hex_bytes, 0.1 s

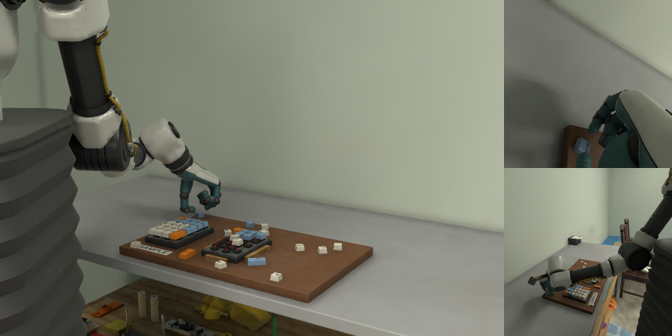R -125 456 1502, 0 100 0, 81 0 58, 14, tips 18 26 107, 17 67 108, 7 43 74, -10 40 66, -21 39 59. Base. Camera 485, 0 22 97, 100 1 0

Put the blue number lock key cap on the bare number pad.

7FF800825800800800EDC800800800800800800800800800800800800800800800800800800
